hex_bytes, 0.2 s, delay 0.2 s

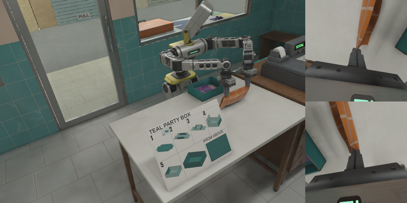R 402 775 1226, 6 99 -12, 50 -13 -86, 2. L 571 775 1324, 6 99 -12, -49 14 86, 2. Base. Camera 1732, -6 54 84, 99 10 0

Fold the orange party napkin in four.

74687C7A078580B7F9FE68BA78B79F87A806801FED800800800
